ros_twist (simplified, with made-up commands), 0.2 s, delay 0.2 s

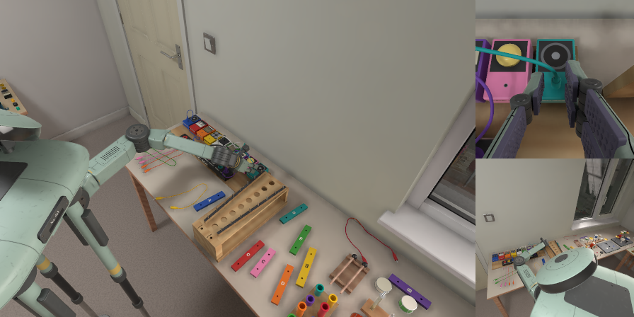R 593 -641 94, 50 -48 -72, -70 -71 0, 22. Base. Camera -392 -653 1108, 71 5 -70, 7 -100 -1

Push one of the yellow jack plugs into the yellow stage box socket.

twist: {linear: {x: -0.107, y: 0.189, z: 0.119}, angular: {x: 0.37, y: 0.28, z: -0.48}}
gripper: {position: 0.022}
cmd_vel: {linear: {x: 0.000, y: 0.000}, angular: {z: 0.00}}
